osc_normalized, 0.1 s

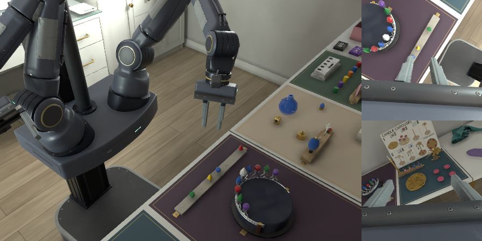R 202 -352 300, 92 -19 -36, -29 -92 -27, 110. L 476 70 226, 13 -31 -94, -93 -36 -1, 31. Base. Camera 804 -520 809, -45 61 -65, 80 60 0

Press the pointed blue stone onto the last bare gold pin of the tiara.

done
